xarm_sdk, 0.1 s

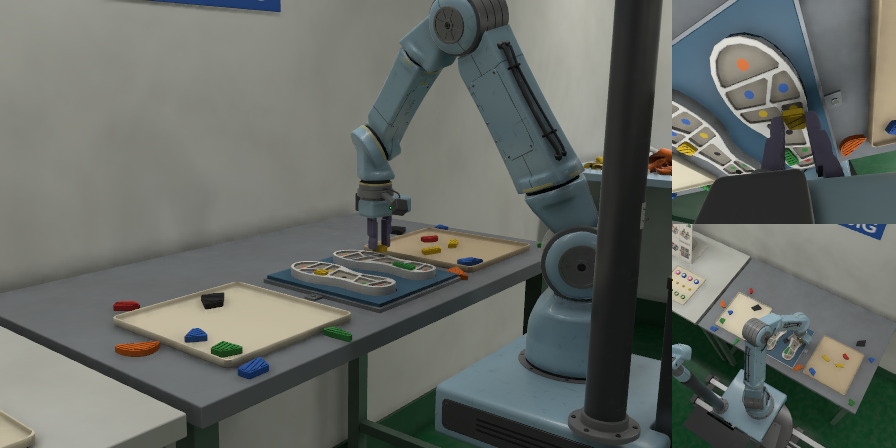R 473 -20 58, -1 0 -100, -20 -98 1, 21. Base. Camera -365 1087 382, 63 -75 -20, -76 -65 0
arm.set_servo_cartesian([473.3, -19.9, 57.6, 179.7, 0.4, -11.5])
arm.set_gripper_position(253)
base.move(0.0, 0.0, 0.0)

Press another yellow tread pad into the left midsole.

arm.set_servo_cartesian([473.0, -20.2, 50.8, 179.4, 0.6, -11.0])
arm.set_gripper_position(138)
